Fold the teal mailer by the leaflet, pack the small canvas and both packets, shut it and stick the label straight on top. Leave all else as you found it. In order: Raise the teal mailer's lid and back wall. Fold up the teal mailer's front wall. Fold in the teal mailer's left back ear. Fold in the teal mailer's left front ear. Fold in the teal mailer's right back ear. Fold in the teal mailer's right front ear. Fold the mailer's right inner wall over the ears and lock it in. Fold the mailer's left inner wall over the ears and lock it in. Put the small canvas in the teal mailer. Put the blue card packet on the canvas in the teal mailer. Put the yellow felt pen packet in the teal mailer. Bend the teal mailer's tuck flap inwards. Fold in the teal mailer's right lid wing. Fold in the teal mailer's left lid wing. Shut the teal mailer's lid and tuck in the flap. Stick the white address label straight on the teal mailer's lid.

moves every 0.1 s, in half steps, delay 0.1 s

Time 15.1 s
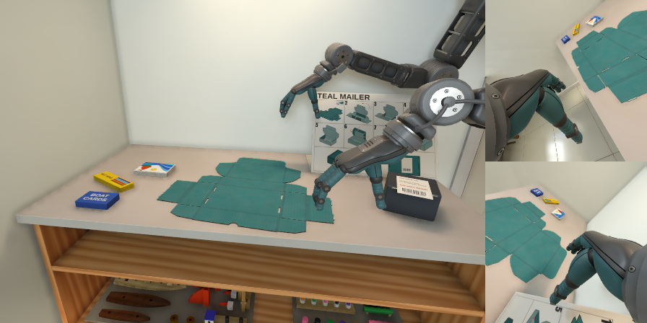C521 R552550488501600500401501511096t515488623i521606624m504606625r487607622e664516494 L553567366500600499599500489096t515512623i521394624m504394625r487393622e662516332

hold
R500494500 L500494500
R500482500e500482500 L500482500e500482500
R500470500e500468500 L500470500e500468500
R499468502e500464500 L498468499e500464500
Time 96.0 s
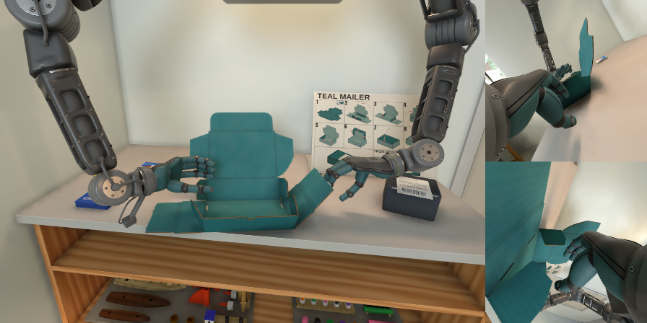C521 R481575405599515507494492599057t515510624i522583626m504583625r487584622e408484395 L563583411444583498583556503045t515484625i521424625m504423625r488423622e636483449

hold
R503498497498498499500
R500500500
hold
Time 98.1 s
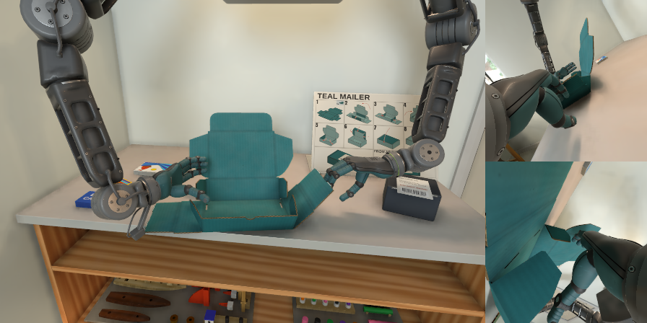C521 R482576404599503515485496599096t515464607i521628608m503630609r488630605e415489393 L563583411444583498583556503045t515484625i521424625m504423625r488423622e636483449

R507516498
R507514498
R507510498
R508506499
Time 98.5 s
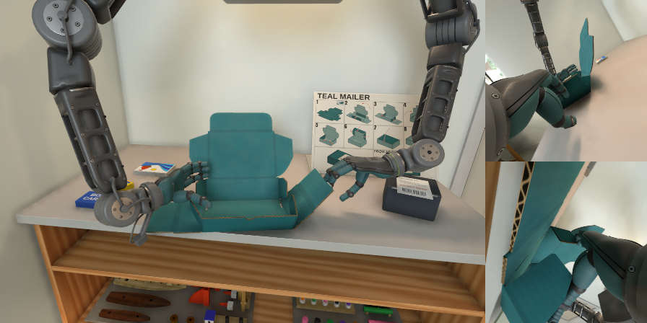C521 R483579404599503515485496599096t515464607i521629607m503630609r488630605e419492393 L564583411444583498583556503045t515484625i521424625m504423625r488423622e636483449

R510506498
R511506499t501500500i501500501
R510504501
R507502501
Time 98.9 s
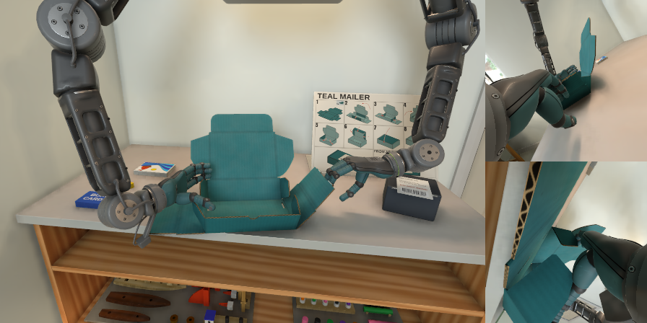C521 R485580403599503515485496599096t514464607i519629607m503630609r488630605e421493393 L564583411444583498583556503045t515484625i521424625m504423625r488423622e636483449

Ri503500501
hold
Rt502500500i504499501
hold
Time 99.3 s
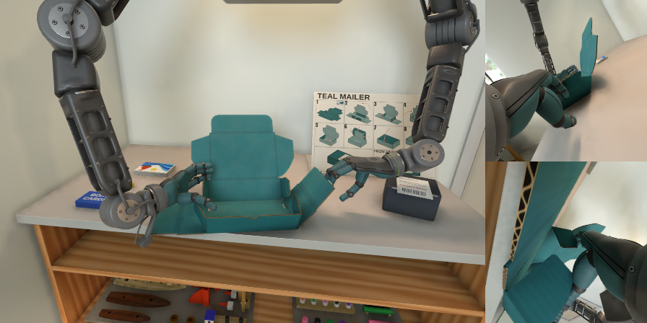C521 R485580403599503515485495599096t515464607i519630608m503630609r488630605e421493393 L563583411444583498583556503045t515484625i521424625m504423625r488423622e636483449

Ri504499501
Ri504499500
R500504500496500499500i505499500
R500506497490500499500 Lm500501500
R501506496489500498500t500500501i505499501
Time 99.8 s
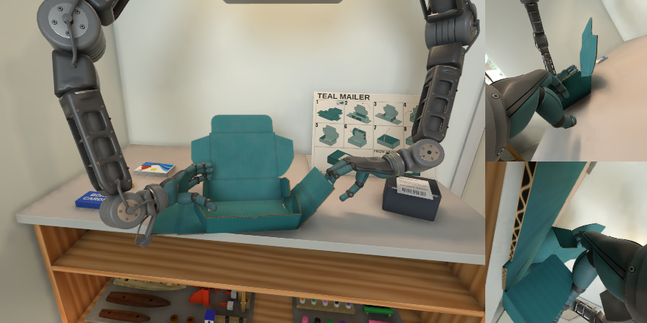C521 R485580404599503515485496599096t516464607i520629608m503630609r488630605e421493393 L563583411444583498583556503045t515484625i521424625m504423625r488423622e636483449

R501506493489500498500
R504506490
R502506486491500498500i507498502 Lm500499500
R502506483i508498502
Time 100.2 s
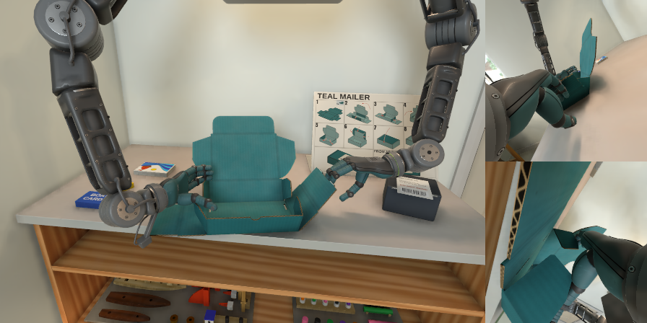C521 R486580403599504515485500599096t515464608i518629607m503630609r488630605e420492393 L563583411444583498583556503045t515484625i521424625m504424625r488423622e636483449

R503506481493500499500t500500499
R505504483i508498502
R503500487
R501500493i501500500
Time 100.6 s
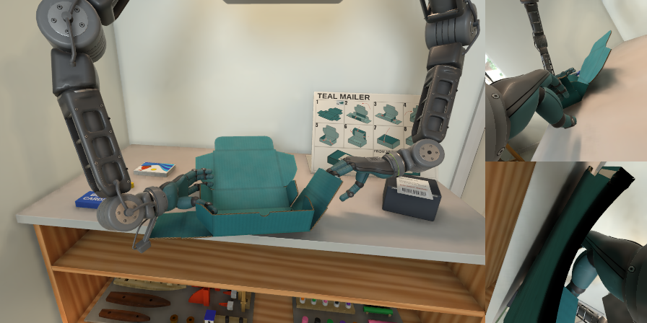C521 R486581399599504515485503599096t515464607i526628609m503630609r488630605e422493392 L564583411444583498583556503045t515484625i521424625m504423625r488423622e636483449

hold
R500500500498500499500
Ri496501499
R500500500i495501499
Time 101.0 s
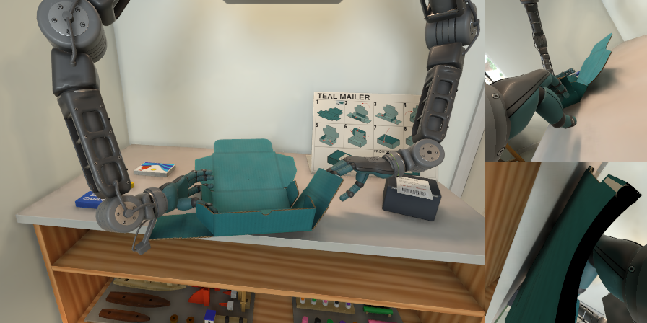C521 R486581398599504515485504599096t515464607i527628609m503630609r488630605e422493392 L564583411444583498583556503045t515484625i521424625m504423625r488423622e636483449

hold
Ri498500500
Ri499500500
R500496500501502496500 L503492500t500510500i500489500m500490500r500489500
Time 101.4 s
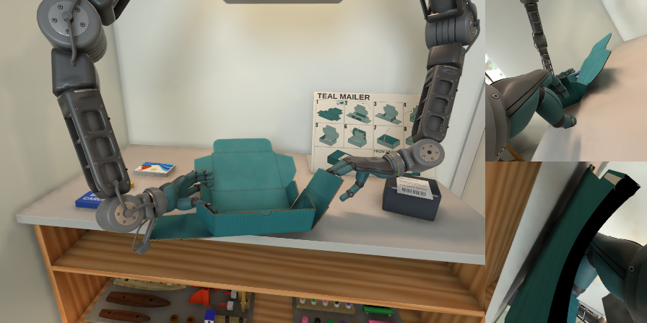C521 R486581398599504515485504599096t515464607i522629608m503630609r488630605e422493392 L564583411444583498583556503045t515484625i521424625m504423625r488423622e636483449

R497490500505502488500 L509474502501498496500t500522500i500477500m500479501r500480500
R494484500507502483500 L514454505501498493500m500479500r500483500
R494480500509502481500 L517440505501498490500r500487500
R489478498508502485500 L513438503499498489500t500504499m500494499
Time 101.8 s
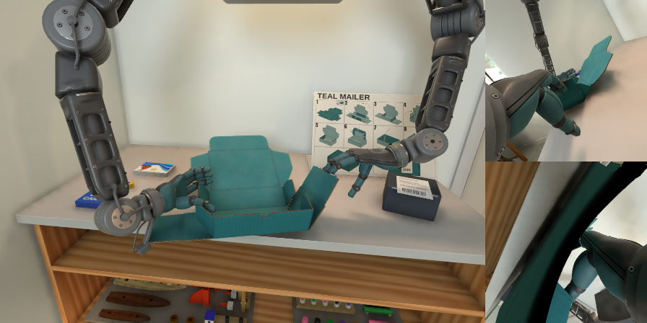C521 R485578398599494514486502599096t515464607i521629608m503630609r488630605e424494393 L566577411447585497585553504086t515504625i521402626m504403626r488404622e639478450

R481480497505500491500 L504440501501496487500e540436500
R473484497 L487448497500496484500m500499500e536446489
R473486497502500501500 L467458489500494482500e534462474
R476488497503500503500 L457470489500494482500
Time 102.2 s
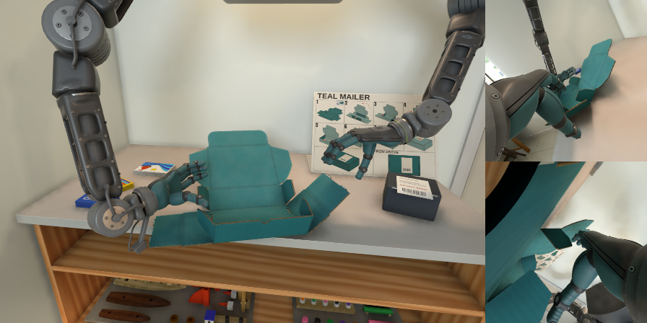C521 R482574398598489513487500599096t515464607i521629608m503630609r488630605e423494394 L565565411457590496590543507090t515506624i521401626m504400625r488400622e648465450

R483494498 L464482490499496486500m500501500
R494496500500500503500e494492492 L474492490499498489500
R497498500 L477496493501498490500
R494498498500500503500 L476496494499498492500e510506461
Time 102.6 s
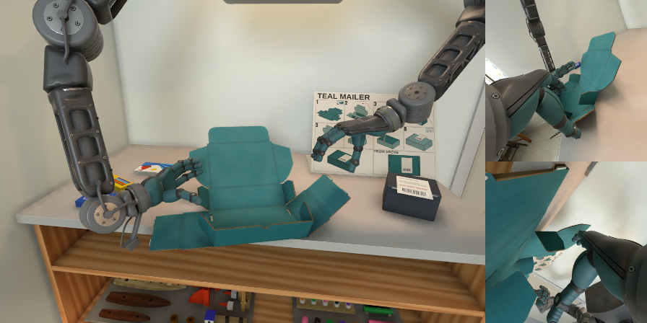C521 R479573398599491513487498599096t515464607i521629608m503630609r488630605e420492393 L559562409466594495594534509090t515506624i521401626m504400625r488400622e653463442

R494498498500500503500 L477498496501498490500e510508455
R497498500502500504500 L477498496502498489500e512510441
R496496499500500506500 L468490491500498494500e501516469
R494496498499498507500 L461490490500496494500e475528547
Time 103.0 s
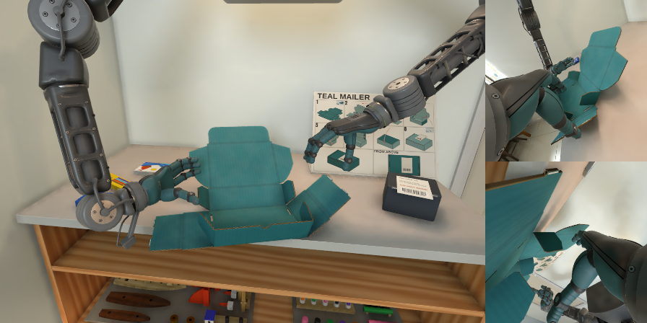C521 R478573397599493513487498599096t515464607i521629608m504630609r488630605e418491392 L554561407473596495596527511090t515506624i521401626m504400625r488400622e655464432

R492496501499498510500 L460496494501496490500e449540594
R492496501501500511500 L463504491500496484500e440542596
R493494499501500514500 L457504486499496486500e433548577
R491494498500500518500 L439512484500494484500e414562571
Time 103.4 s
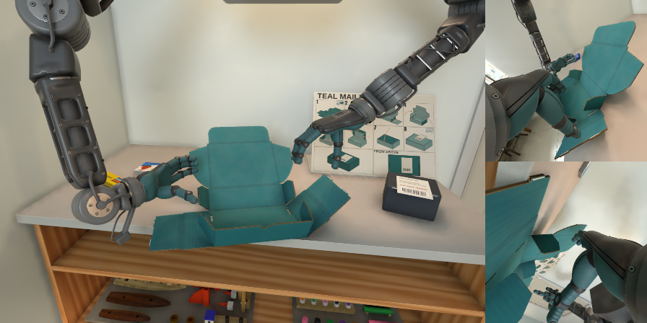C521 R476572397599500513487497599096t515464607i521629608m503630609r488630605e415487392 L546561406480598494597520513090t515506624i521401626m504400625r488400622e647471445

R489494501501498523500 L421520484500494484500e391574567
R490492502502498525500 L408528483500496484500e375576555
R495492503500498527500 L411534483499498486500e373568538
R496494505500498530500e468468503 L414538486499498489500
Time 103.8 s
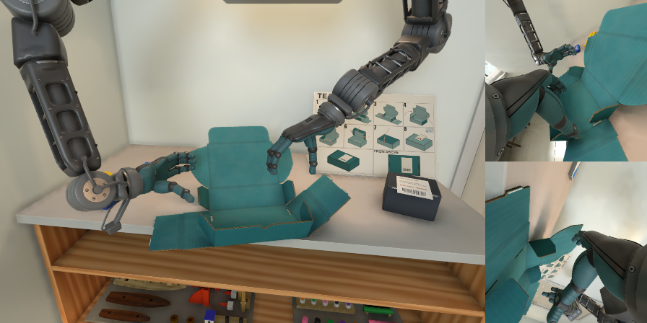C521 R475571397598517514486494599096t515464607i521629608m503630609r488630605e409481390 L530566402491599494598510517090t515506624i521401626m504400625r488400622e626485458

R496494505502498528500 L421536489499496489500
R498494506502498525500 L434530490499496492500
R499496504500498518500 L451522492500498494500e451524489
L476512494500500497500
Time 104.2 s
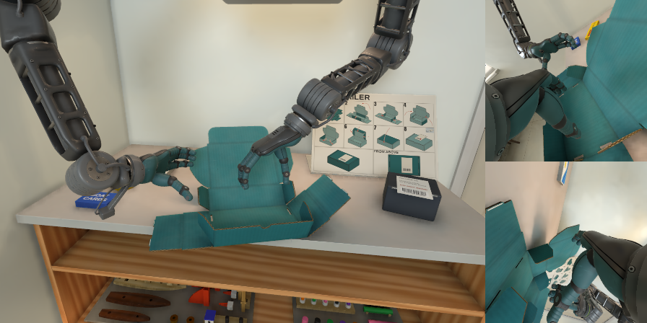C521 R474571398592535516487491599096t515464607i521629608m503630609r488630605e403475390 L515573400498600494598503519090t515506624i521401626m504400625r488400622e604495462

R502500501500500503500
hold
R500500500
hold
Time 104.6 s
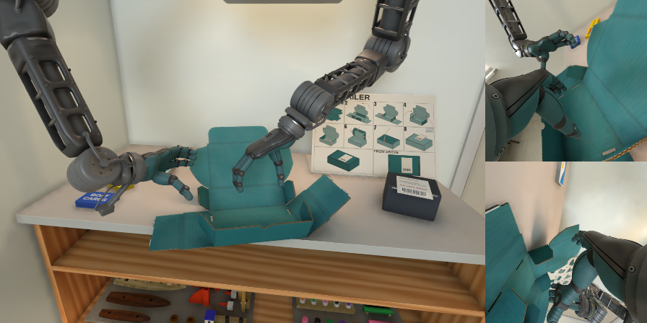C521 R474571399591537516487490599096t515464607i521629608m503630609r488630605e403473390 L513574400499600494598502519090t515506624i521401626m504400625r488400622e601497460

hold
Rt500505506i500491508m501490508r500492508 L499518507500498500500
Rt500511510i500488510m501488510r500489509 L495538514500496500500e502506491
Rt500511509i500487510m500487510r500488509 L493554520500496500500e505510483
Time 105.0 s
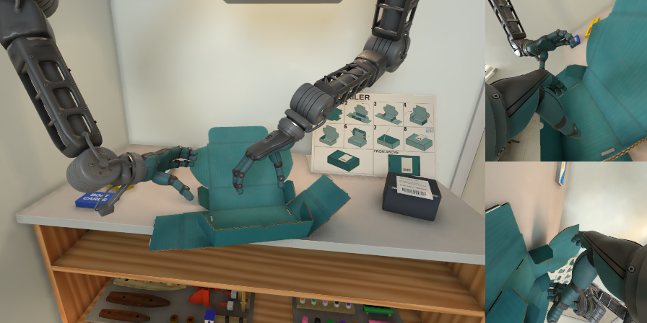C521 R474571398591537516487490599096t515465608i521627609m504628610r488628606e403473390 L513575400499600494598502520090t515506624i521401626m504400625r488400622e601497460

Rt500510506i500486509m500487508r500487509 L494558519500496500500e499512483
Rt500506503i500488507m500487507r500488507 L494556519500496500500e498510485
Rt500504502i500493504m500494503r500490506 L491548519500496500500e500512482
Rt500504502i500495502m500495503 L495538514
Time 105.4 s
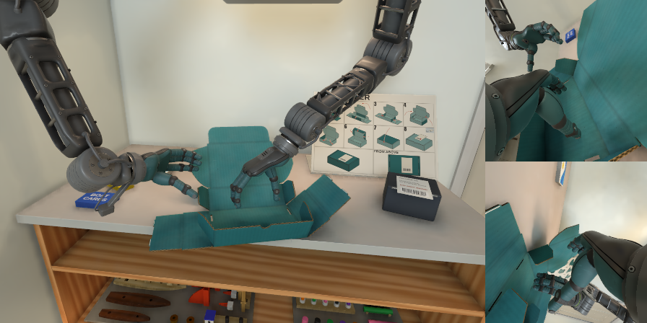C521 R474571398591537516487490599096t515479618i521609623m504609624r488610620e403473390 L511588405500600494597502523090t515506624i521401626m504400625r488400622e601499457

Rt500505503m500498501 L498530511
Rt500505503m500501500 L499522510
Rt500506502i500495502m500497501 L498516509
R499500502t500501500i500501500m500499500 L497508513
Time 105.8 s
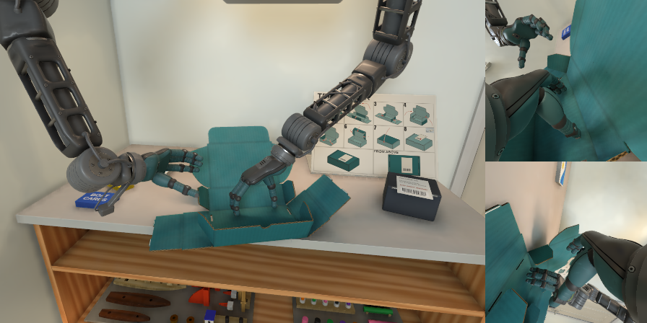C521 R474571398591537516487490599096t515484621i521605624m504608625r488607622e403473390 L511594407500600494597502524090t515506624i521401626m504400625r488400622e601501455

R499500504t500505501i500501499m500499500 L497504516
R498500509498502499500t500501501i500502499m500501500 L500502518500502500500
R496500510498504499500 L502500515500506500500
R495500512498504499500 L504500517500510500500
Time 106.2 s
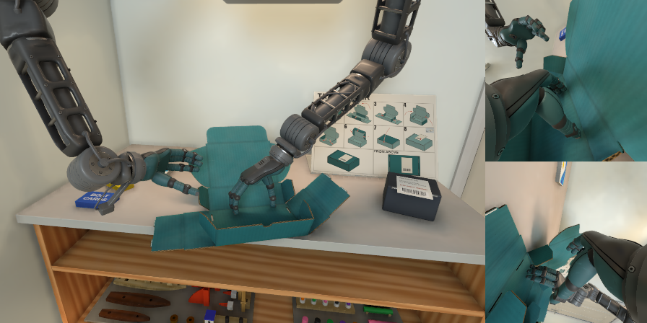C521 R473571399592537515488491599096t515488623i521605624m504606625r488607622e402473391 L511594410500600494597502523090t515506624i521401626m504400625r488400622e600500456

R494500513497506497500 L506500521500512500500
R494500516497506497500 L504500525500512500500
R494502516497506497500 L505502528500514500500
R494502516497506497500 L504500522500512500500
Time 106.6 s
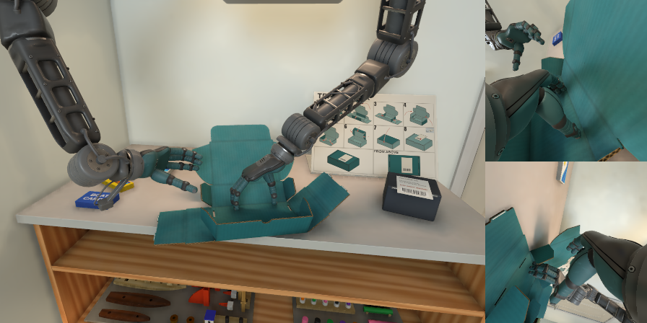C521 R472571402593536511491493599096t515488623i521606624m504607625r488607622e400473394 L511594415499600494599502514090t515506624i521401626m504400625r488400622e604500454

R494504516497506497500 L505500515500510500500t501501500i500499500m500499500r500499500
R494504516498506499500 L503496500504510501500
R492506515498504499500 L502490480510510501500
R494506510498504499500 L500486460516512500500
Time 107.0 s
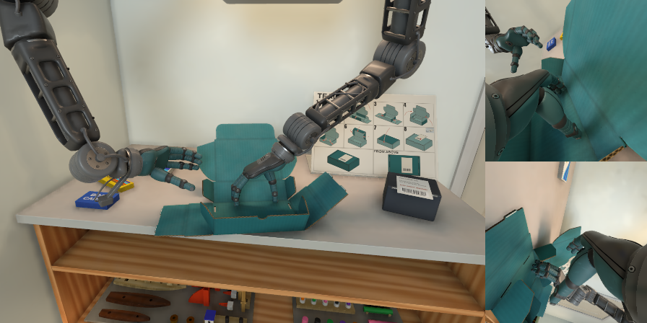C521 R471571406594535506496495600096t515488623i521606624m504607625r488607622e397473397 L512594417499600496600502506092t515507624i521400625m504400625r488399622e607501451

R493510508 L501486453520514502500
R495514503501502498500 L505490443524516503500
R496520499 L507494437527518503500
R497526495503500500500 L509500438526518501500
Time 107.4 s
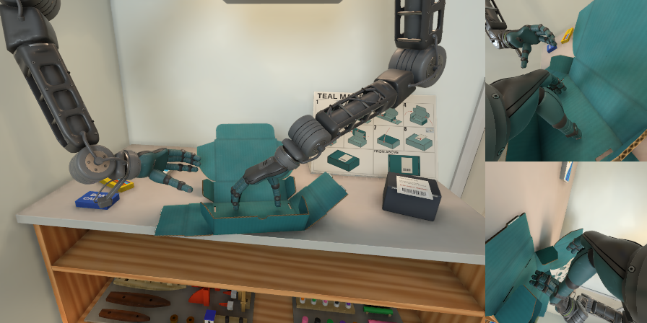C521 R470573407594534504497495600096t515488623i521606624m504607625r488607622e397474399 L512591409498600508600502498092t515507624i521400625m504400625r488399622e611506435

R495530493504500501500 L508506448521516500500
R498528493504500501500 L505514470514510496500
R500522494 L504520490507504492500
R498512496 L502522504502500491500
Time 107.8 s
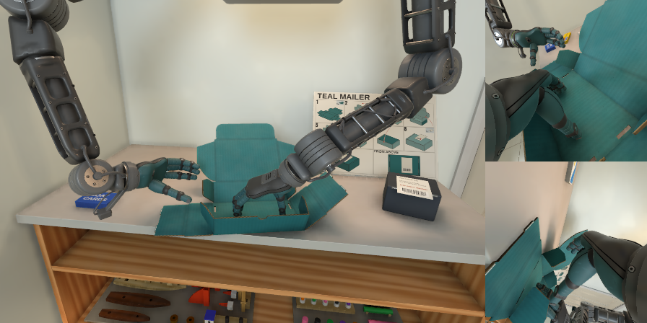C521 R469580405594534505497492600096t515488623i521606624m504607625r488607622e402479398 L514593398501597523599502487092t515507624i521400625m504400625r488399622e609509419

L503522505499498492500
Lr499500500
L508522507r498500500
R499500502 Lm498500501r497500500
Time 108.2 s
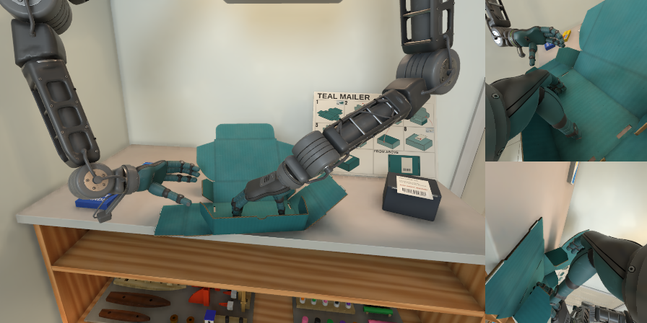C521 R469581405594534505497492600096t515488623i521606624m504607625r488607622e403480398 L514594398502597523599501488092t515507624i521400625m506399624r489399621e608509418

R499500502 Lm497500502
hold
Lr497500501
L506520505r497500501
Lm497500503
R503502497501498498500 Lr496500501
R508504491503492500500 Lm497499503
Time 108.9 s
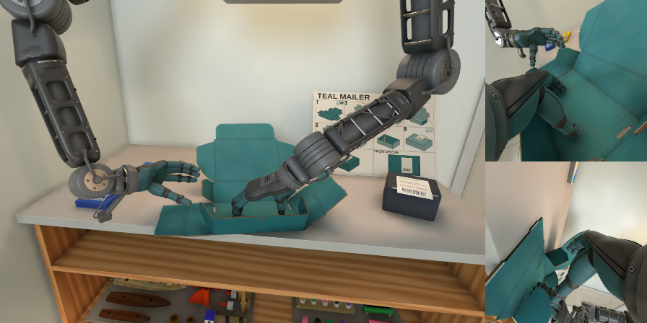C521 R469581405594534505497492600096t515488623i521606624m504607625r488607622e403480398 L514594398501597523599502488092t515507624i521400625m505400624r488399622e608509418

R516508485501488498500
R522508484503488497500 Lr498500500
R529510488
R538508496 Lm497498502
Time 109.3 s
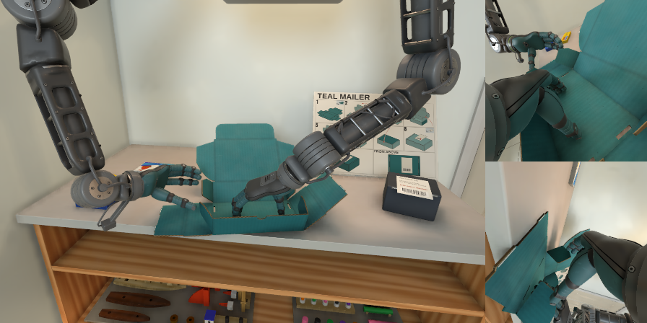C521 R472582403594532512490491599096t515488623i521606624m504607625r488607622e408483394 L514594399500597523599503488092t515507624i521400625m504400625r486399622e608509418

R548506503500498500500
R554504508 Lr500500499
R556500509
R547494510 Lm497497501r501500500
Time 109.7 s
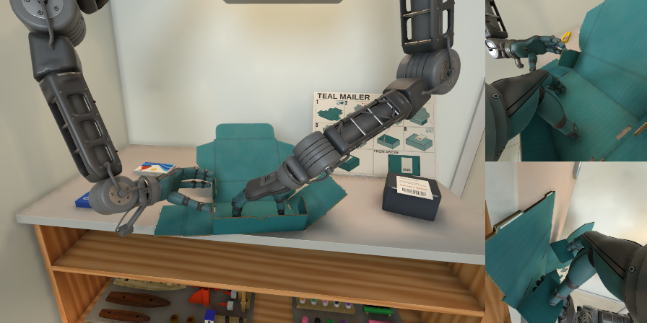C521 R481584402594532514488490599096t515488623i521606624m504607625r488607622e413486392 L514594398500597523599503488092t515507624i521400625m504400625r486399622e608509418

R529486507498502496500 Lr502500500
R507476501499502486500
R493472502499502480500
R493472502499500480500
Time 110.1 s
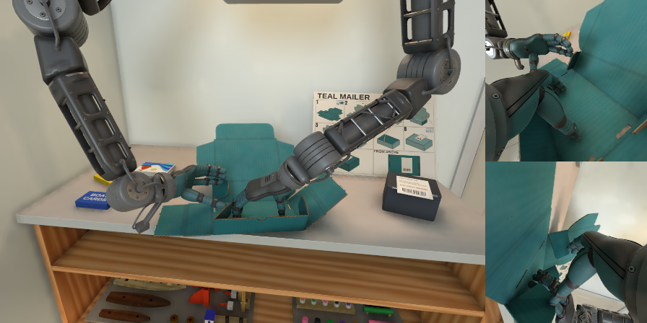C521 R488581403595528513489491599096t515488623i521606624m504607625r488607622e413487392 L514594398500597523599502488092t515507624i521400625m504399625r487399621e608509418

R498476506499500486500 Lm496498502
R502480507499500489500
R501488517498498490500
R500502527497496492500
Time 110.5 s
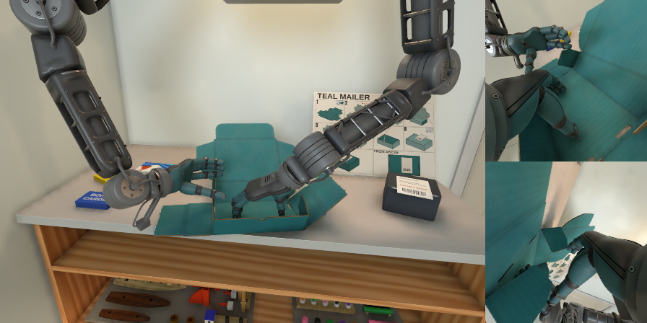C521 R488575404598517513488493599096t515488623i521606624m504607625r488607622e411486394 L514594398501597523599502488092t515507624i521400625m504399625r488399621e608509418

R501512535495496493500 Lm496498503
R502518537495496496500e510510504
R500514527497496497500e508508499
R499508513
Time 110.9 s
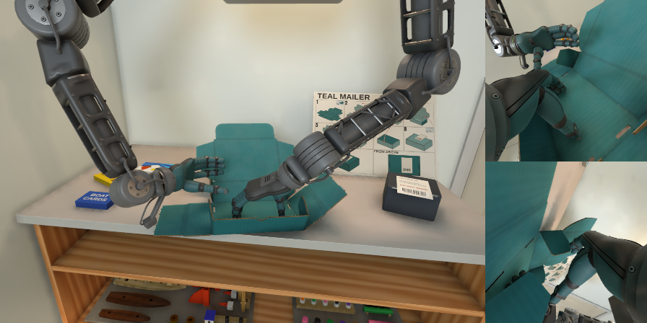C521 R488577411598513515485497599096t515488623i521606624m504607625r488607622e412488396 L514594398500597523599502488093t515507624i521400625m504399625r488399621e608509418

hold
hold
hold
R500500497487500497500
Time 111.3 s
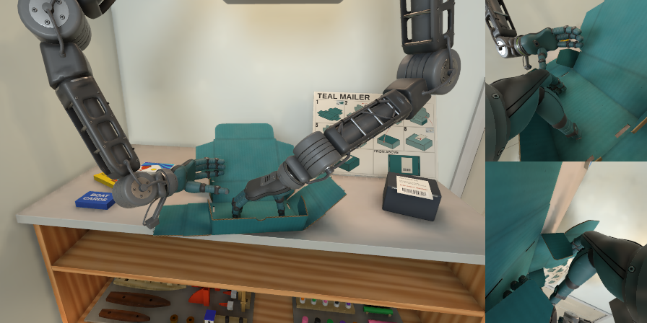C521 R488578412598512516484498599096t515488623i521606624m504607625r488607622e412488396 L514594398500597523599503488093t515507624i521400625m504398626r488399621e608509418

R499502492478500494500 Lm496500502
R499502483484500494500
R503502473494500495500 Lm496500501
R506504466500498494500
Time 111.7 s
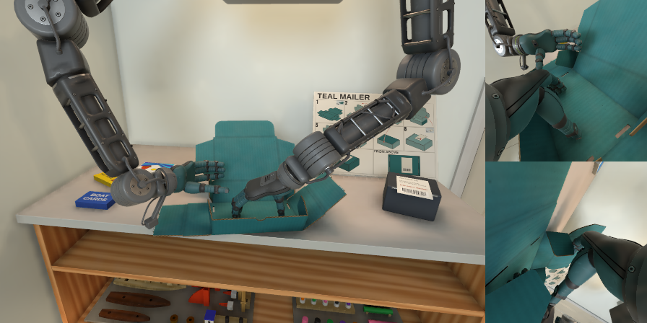C521 R488578410598510515484508598096t515488623i520606624m504607625r488607622e411487396 L514594398500597523599503488093t515507624i521400625m504399626r488399621e608509418

R506504460502498494500
R507506458501500496500i503500501
R506506463498500496500
R504504471i503499500 Lm496501502
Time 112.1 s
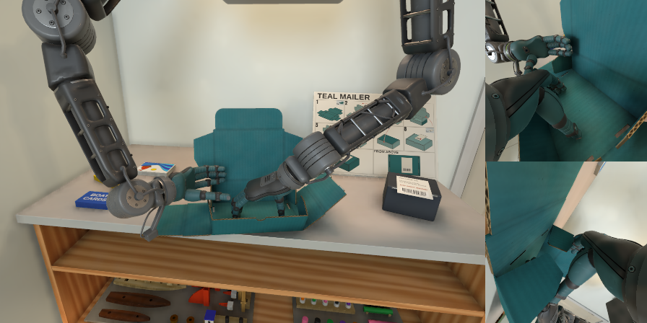C521 R490578402599507516484507598096t515488623i520607624m504607625r488607622e416490393 L514594399500597523599502488093t515507624i521400625m504398625r488399621e608509418

R503502479i502499500
R502502483
R501502487501500498500i501503499
R501504493504500498500i501505498 Lm497502502
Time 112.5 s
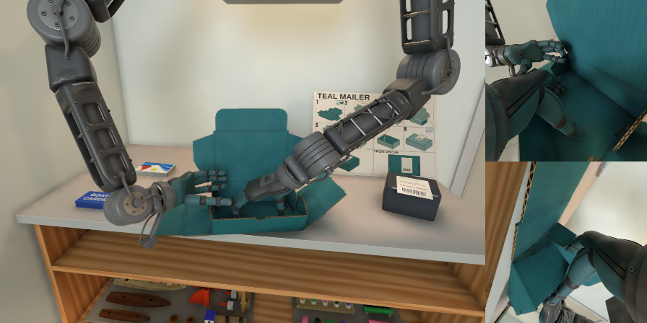C521 R490579398599506516484508598096t515488623i522602626m504607625r488607622e419491392 L514594399500597523599502488093t515507624i521400625m504398625r488399621e608509418

R501506496507500501500i500505498 Lm497502503
R501508498509500502500i500505498
R502508501510500501500i500506498
hold
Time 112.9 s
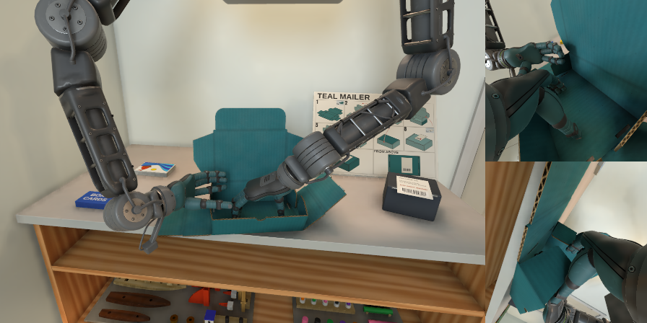C521 R491580396599506516484503599096t513488623i521603625m504607625r488607622e422492391 L514594399500597523599502488093t515507624i521400625m504399625r488399621e608509418

R500504503i501506498 Lm497502502
Rt505500500
hold
Rt506499500
